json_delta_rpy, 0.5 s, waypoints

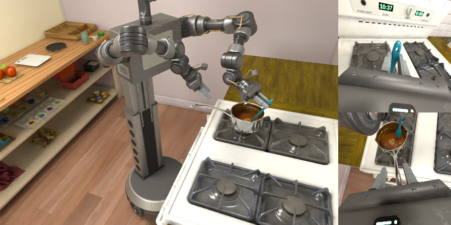R 483 13 1263, 44 46 -77, 72 -69 0, 44. L 723 148 1247, 92 9 -38, 9 -100 0, 18. Base. Camera 1229 -835 1988, -63 50 -60, 66 75 -5

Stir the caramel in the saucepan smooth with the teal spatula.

{"right": {"position": {"x": -0.9, "y": 1.2, "z": 0.4}, "rotation": {"roll": -0.6, "pitch": 0.3, "yaw": 0.0}}, "left": {"position": {"x": -57.4, "y": 10.3, "z": 0.0}, "rotation": {"roll": -0.1, "pitch": -0.1, "yaw": 0.0}, "grip": 0.13}, "base": {"forward": -0.2, "left": 0.0, "turn_left": 0.0}}
